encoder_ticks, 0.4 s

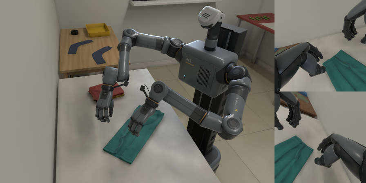R joints 89 67 -90 101 86 -36 31, 667 -121 927, 0 13 -99, 87 49 6, 27, tips 17 24 124, 25 68 124, 6 69 125, -15 69 121. L joints 57 38 -52 111 30 -93 82, 615 35 935, 11 -10 -99, -97 -22 -8, 28, tips 17 -24 123, 26 -69 125, 6 -69 124, -15 -69 121. Torso joints 556. Base. Camera 1088 589 1671, -53 -62 -58, -77 64 2
3060,2811,1024,3200,3026,1635,2404,27,17,24,124,25,68,124,6,69,125,-15,69,121,2692,2483,1457,3309,2385,987,2984,28,17,-24,123,26,-69,125,6,-69,124,-15,-69,121,556,0,0,2048

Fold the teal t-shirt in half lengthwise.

3048,2690,1030,3065,3061,1613,2359,27,17,24,124,26,69,124,6,68,125,-15,69,121,2682,2478,1460,3226,2402,1050,2947,28,17,-24,123,25,-69,124,6,-68,125,-15,-69,121,556,0,0,2048
